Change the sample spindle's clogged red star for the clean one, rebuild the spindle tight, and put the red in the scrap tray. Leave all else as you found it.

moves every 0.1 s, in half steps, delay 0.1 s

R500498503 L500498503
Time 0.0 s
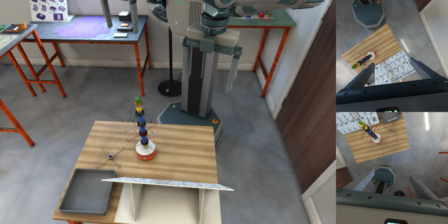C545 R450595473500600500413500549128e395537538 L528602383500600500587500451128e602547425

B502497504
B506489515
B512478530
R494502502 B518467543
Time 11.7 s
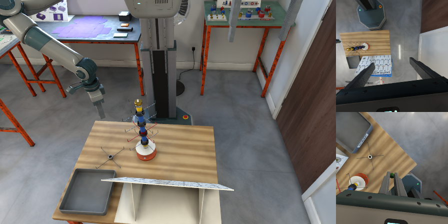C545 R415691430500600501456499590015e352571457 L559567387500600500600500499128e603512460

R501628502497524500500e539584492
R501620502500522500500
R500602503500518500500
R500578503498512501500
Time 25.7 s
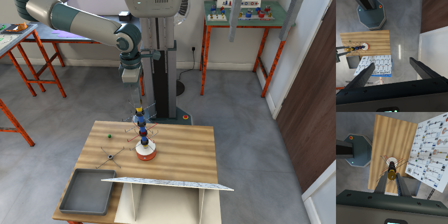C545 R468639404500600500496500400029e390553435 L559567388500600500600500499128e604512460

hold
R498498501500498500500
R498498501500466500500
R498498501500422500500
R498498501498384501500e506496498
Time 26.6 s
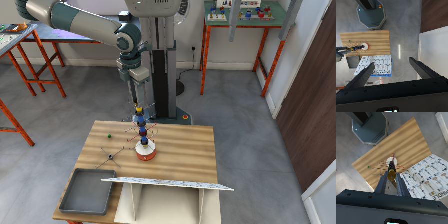C545 R468639404500600500581500441029e391552435 L559567388500600500600500499128e604512460

R500498500499360498500e506502498
R500498500499362498500
R500498500499360498500
R500498500499360498500
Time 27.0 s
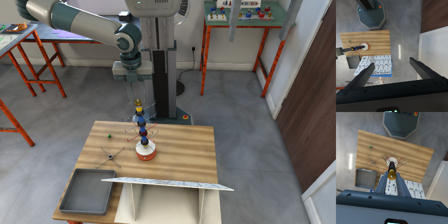C545 R468639404500600500595500530029e391552435 L559567388500600500600500499128e604511460

R500498500499360498500e502500499
R500498500499360498500
R500498500499360498500
R500498500499360498500
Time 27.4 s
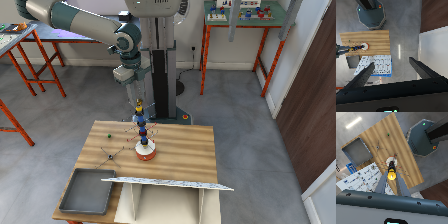C545 R468639404500600500551500586029e391552435 L559567388500600500600500499128e604512460

R500498500500362500500
R500498500500362500500e506500498
R500498500500360500500
R500498500500360500500
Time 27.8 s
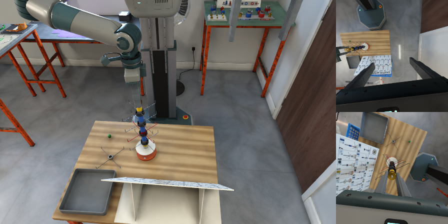C545 R468639404500600500471500596029e391552435 L559567388500600500600500499128e604511460

R500498500500360500500
R500498500500360500500
R500498500500360500500e503500498
R500498500500360500500
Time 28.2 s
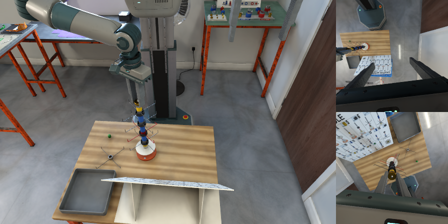C545 R468639404500600500405500532029e391552435 L559567388500600500600500499128e604512460

R498498501500362500500
R498498501500362500500
R498498501500360500500
R498498501499360498500e503500498
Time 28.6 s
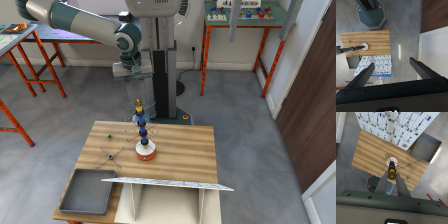C545 R468639404500600500412500452029e391552435 L559567387500600500600500499128e604512460

R498498501499362498500
R498498501499394498500
R498498501500438500500
hold
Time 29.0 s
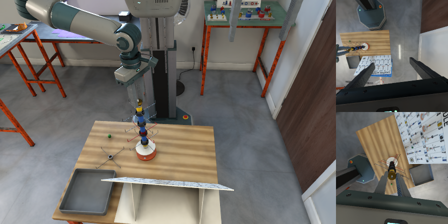C545 R468639404500600500450500413028e391552435 L559567388500600500600500499128e604512460

hold
hold
hold
R498498501500502500510
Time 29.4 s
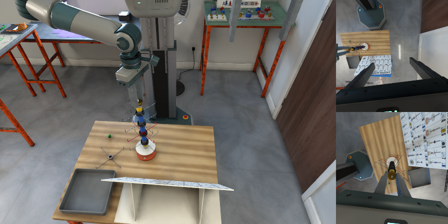C545 R468639404500600500453500411028e391552435 L559567388500600500600500499128e604512460

hold
hold
hold
R498498504499514498500
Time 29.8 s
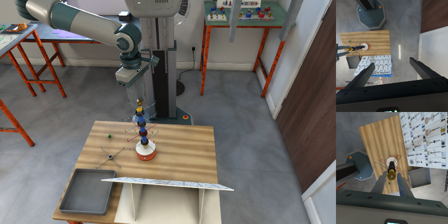C545 R468639404500600500452500412038e391552435 L559568387500600500600500499128e604512460

R498498504499554498500
R498498501500598500500
R498498501500626500500e506500498
R498500501500636500500
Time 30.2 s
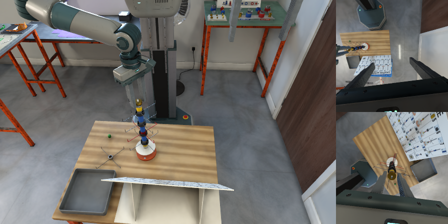C545 R468639404500600500418500442038e391552435 L559567388500600500600500499128e604511460

R498500504500638500500
R498498504500638500500
R498498504500640500500
R498498501500640500500e503500498
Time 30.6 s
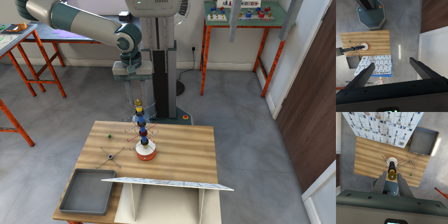C545 R468639404500600500405500531038e391552435 L559567387500600500600500499128e604511460

R498498501500640500500
R498498501500640500500
R498498504499640498500
R498498504499640498500
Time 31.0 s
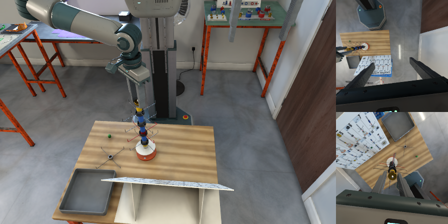C545 R468639404500600500450500587038e391552435 L559568387500600500600500499128e604512460

R497498502499638498500e502500499
R497498502500638500500
R498498501500640500500
R500498503500640500500
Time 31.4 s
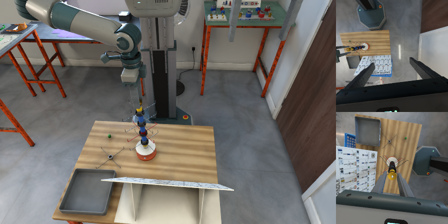C545 R468639404500600500541500591038e391552435 L559567387500600500600500499128e604511460

R500498503500640500500
R498498504500638500500e502502499
R497498502499638498500
R497498502499640498500
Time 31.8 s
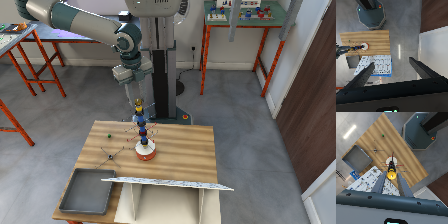C545 R468639404500600500591500541038e391552435 L559568387500600500600500499128e604512460

R498498501500640500500
R500498503500640500500e506500498
R500498503500640500500
R497498502500640500500
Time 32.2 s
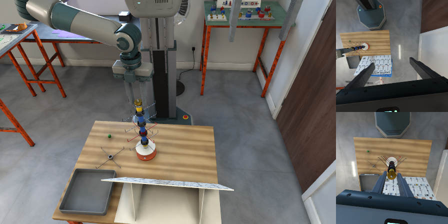C545 R468639404500600500592500460038e391552435 L559567387500600500600500499128e604511460

R497498502500638500500
R497498502500638500500
R497498502500640500500e503498498
R498498504500626500500
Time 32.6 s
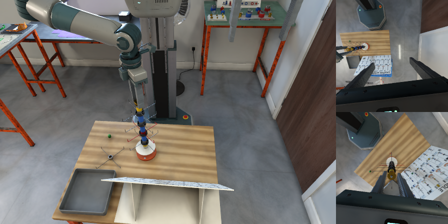C545 R468639404500600500532500405038e390552435 L559567387500600500600500499128e604511460

R500498503500584500500
R500498503
hold
R497498502500504500462
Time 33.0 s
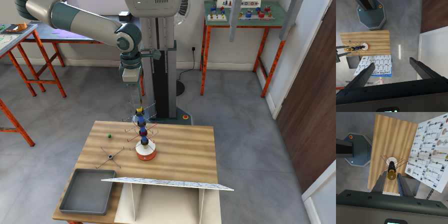C545 R468639404500600500496500400038e391552435 L559567387500600500600500499128e604511460

hold
hold
R498498501
R498498501500486500500
R498498501500444500500
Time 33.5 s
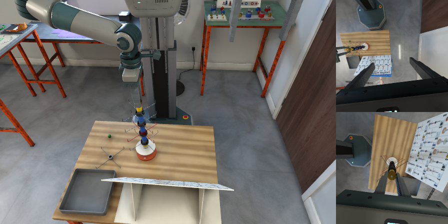C545 R468639404500600500497500400028e391552435 L559567388500600500600500499128e604511460

R498498501499402498500
R498498501499374498500
R498498501500364500500
R498498501500360500500e506500498
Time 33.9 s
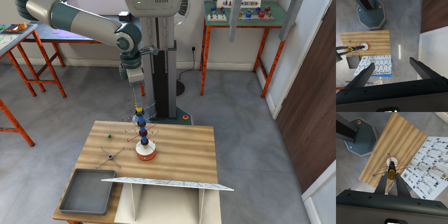C545 R468639404500600500550500413028e391552435 L559567388500600500600500499128e604511460

R497498500499360498500
R497498500499360498500
R499498498499360498500
R499498498499360498500
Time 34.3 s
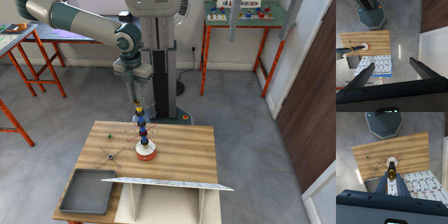C545 R468639404500600500598500478028e391552435 L559567388500600500600500499128e604511460

R500498500499360498500e503498498
R500498500499360498500
R500498500499360498500
R500498500499360498500
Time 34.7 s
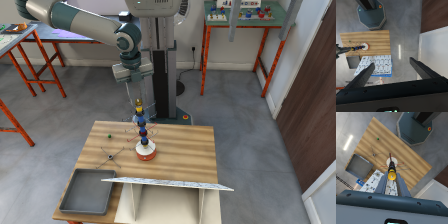C545 R468639404500600500581500558028e391552435 L559567388500600500600500499128e604511460

R500498500499360498500
R500498500499362498500
R500498500499362498500
R500498500500360500500e506502498
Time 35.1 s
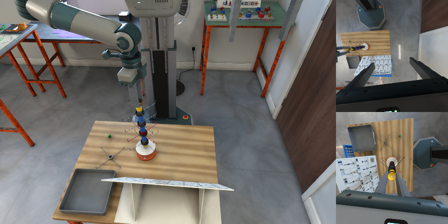C545 R468639404500600500512500599028e390552435 L559567388500600500600500499128e604511460

R500498500500360500500
R500498500500360500500
R500498500500360500500e503500498
R501498502500360500500
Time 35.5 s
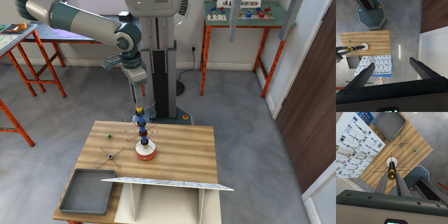C545 R468639404500600500435500576028e391552435 L559567388500600500600500499128e604512460

R501498502500360500500
R500498503500360500500
R500498503500360500500
R498498501500360500500e503500498
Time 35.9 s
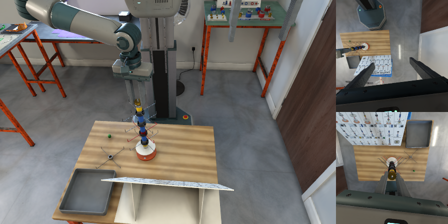C545 R468639404500600500400500492028e391552435 L559567387500600500600500499128e604512460

R498498501500360500500
R498498501500360500500
R498498501500374500500
R498498501500416500500
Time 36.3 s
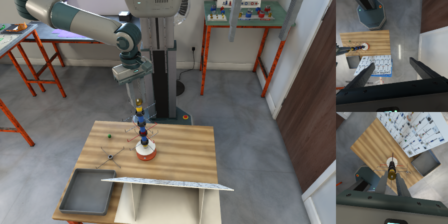C545 R468639404500600500438500422028e391552435 L559567388500600500600500499128e604512460

hold
hold
hold
hold
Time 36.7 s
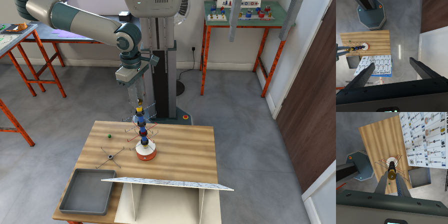C545 R468639404500600500453500412028e391552435 L559567388500600500600500499128e604512460

R498498501500500500510
hold
R498498501500502500500
R498498504500534500500
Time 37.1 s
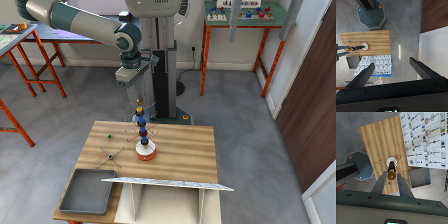C545 R468639404500600500453500412038e391552435 L559568387500600500600500499128e604512460

R498498504500578500500e503498498
R498498504500616500500
R497498502500632500500
R500498503500638500500
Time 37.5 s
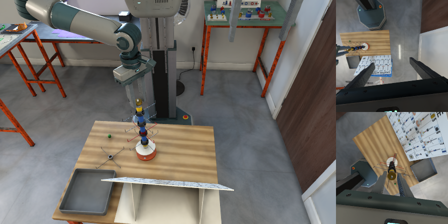C545 R468639404500600500413500451038e391552435 L559567388500600500600500499128e604511460

R498500501500638500500
R498500501500640500500e503500498
R497498502500640500500
R498498504500640500500
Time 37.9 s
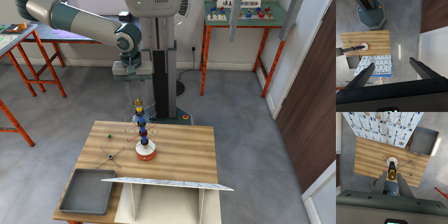C545 R468639403500600500405500532038e391552435 L559567387500600500600500499128e604511460

R498498504500638500500
R498498504499638498500
R498498501499640498500e502500499
R498498501500640500500
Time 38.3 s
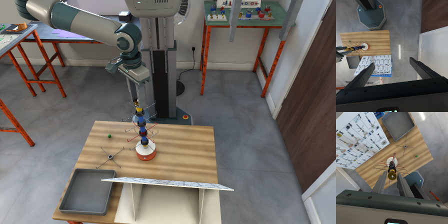C545 R468639404500600500450500587038e390552435 L559567387500600500600500499128e604511460

R498498501500640500500
R500498503500640500500
R498498504500640500500
R498498504500638500500
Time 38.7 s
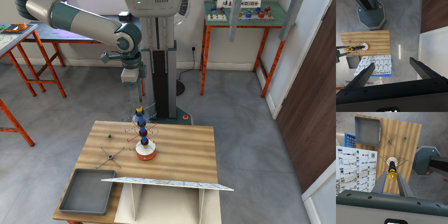C545 R468639404500600500541500591038e391552435 L559567387500600500600500499128e604511460

R497498502500638500500e502500499
R497498502500638500500
R497498502500640500500
R500498503500640500500
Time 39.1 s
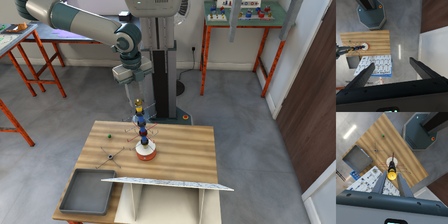C545 R468639404500600500595500532038e391552435 L559568387500600500600500499128e604512460

R500498503500640500500
R498498501500640500500e503500498
R497498502500640500500
R497498502498638501500
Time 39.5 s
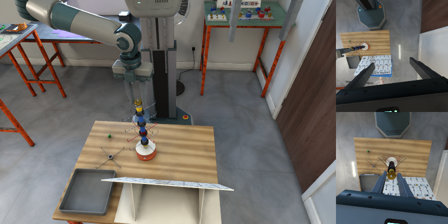C545 R468639404500600500587500451038e391552435 L559567387500600500600500499128e604512460

R498498504500638500500
R500498503500638500500
R497498502500638500500e503502498
R497498502500606500500
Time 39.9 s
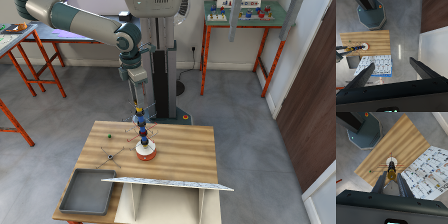C545 R468639404500600500523500403038e390552435 L559567387500600500600500499128e604512460

R497498502500562500500
hold
R500498503500506500462
hold
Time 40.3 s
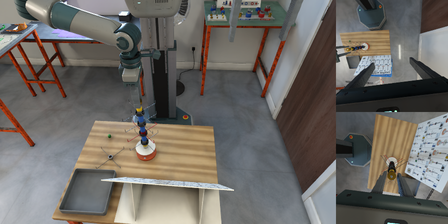C545 R468639404500600500496500400037e390552435 L559567387500600500600500499128e604512460

hold
hold
hold
R498498501500468500500
R498498501500422500500
